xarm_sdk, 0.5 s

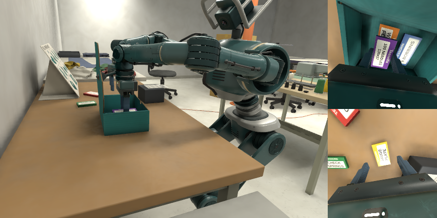R 491 -290 68, -1 1 -100, -90 -43 0, 80. L 516 59 57, 1 1 -100, 3 -100 -1, 49. Base. Camera 619 817 319, -31 -90 -31, -95 31 4
right.set_servo_cartesian([491.3, -289.9, 68.0, 179.7, 0.5, -64.6])
right.set_gripper_position(618)
left.set_servo_cartesian([515.6, 59.1, 57.0, -179.3, -0.4, 1.7])
left.set_gripper_position(380)
base.move(0.0, 0.0, 0.0)

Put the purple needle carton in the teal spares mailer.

right.set_servo_cartesian([490.9, -290.5, 68.5, 179.7, 0.4, -64.5])
left.set_servo_cartesian([515.7, 58.8, 31.3, -179.4, -0.4, 1.8])
left.set_gripper_position(307)
base.move(0.0, -0.1, 0.0)
